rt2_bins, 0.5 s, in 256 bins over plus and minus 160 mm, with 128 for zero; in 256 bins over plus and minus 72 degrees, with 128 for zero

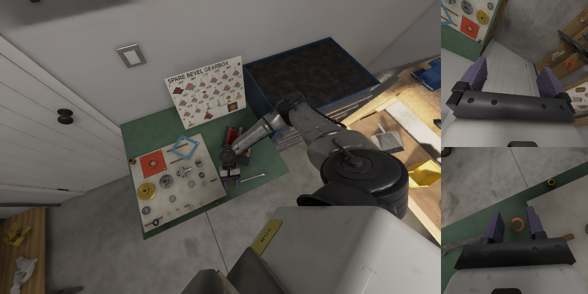R 226 -151 862, -58 47 -66, 63 78 0, 43. L 486 395 1433, 0 0 -100, 0 100 0, 94. Base. Head -47 68. Camera 198 -42 1628, 25 -28 -93, -74 -68 0

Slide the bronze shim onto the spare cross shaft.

0 128 127 113 128 128 128 138 128 128 128 128 128 128 0 128 128 128 128 128
